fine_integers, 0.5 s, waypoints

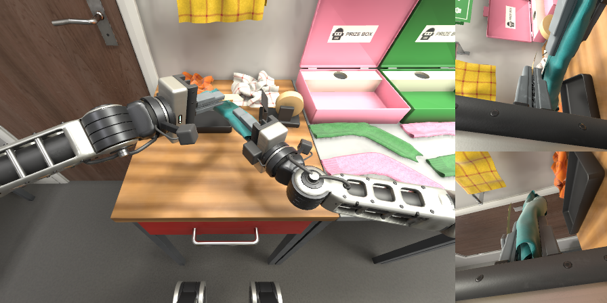R 455 -25 935, 84 54 0, 0 0 -100, 22. L 462 22 984, 66 -72 -23, -13 20 -97, 2. Base. Head 0 52. Camera 115 0 1249, 62 0 -79, 0 -100 0
45510,-2525,93542,-14280,7851,-7801,2159,46211,2216,98428,-7353,20238,-15693,153,0,0,0,4,9076

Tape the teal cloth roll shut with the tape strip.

45503,-2528,93583,-14255,7836,-7809,1178,46234,2234,97329,-7353,20225,-15706,12,-35,0,-1,4,9081
